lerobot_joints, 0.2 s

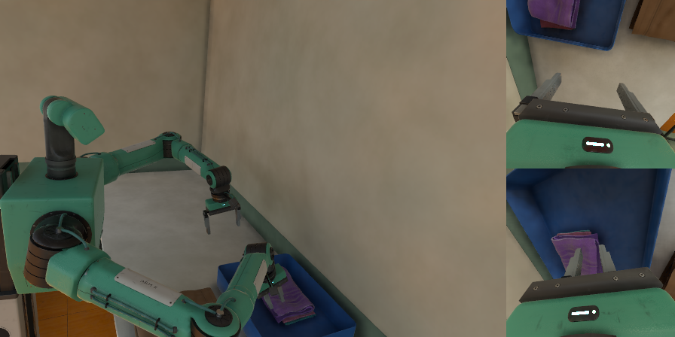R joints 78 38 -87 97 -120 72 145, 684 -155 108, 40 7 -91, -90 -13 -41, 33. L joints 100 40 -97 111 87 -85 -12, 570 157 219, 17 2 -99, -98 -13 -17, 110. Torso joints 633. Base. Camera 248 -1048 889, 31 90 -32, 95 -29 11
{"right_j1.pos": 78.0, "right_j2.pos": 37.5, "right_j3.pos": -87.2, "right_j4.pos": 97.3, "right_j5.pos": -119.7, "right_j6.pos": 71.7, "right_j7.pos": 145.2, "right_grip.pos": 30, "left_j1.pos": 99.7, "left_j2.pos": 40.0, "left_j3.pos": -96.7, "left_j4.pos": 110.6, "left_j5.pos": 87.1, "left_j6.pos": -85.0, "left_j7.pos": -12.0, "left_grip.pos": 100, "t1.pos": 633.1, "forward.pos": 0.0, "left.pos": 0.0, "turn_left.pos": 0.0}

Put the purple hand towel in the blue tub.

{"right_j1.pos": 79.6, "right_j2.pos": 38.1, "right_j3.pos": -86.2, "right_j4.pos": 98.2, "right_j5.pos": -116.6, "right_j6.pos": 74.4, "right_j7.pos": 144.3, "right_grip.pos": 57, "left_j1.pos": 99.7, "left_j2.pos": 40.0, "left_j3.pos": -96.7, "left_j4.pos": 110.6, "left_j5.pos": 87.1, "left_j6.pos": -85.0, "left_j7.pos": -11.9, "left_grip.pos": 100, "t1.pos": 633.2, "forward.pos": 0.0, "left.pos": -0.1, "turn_left.pos": 0.0}
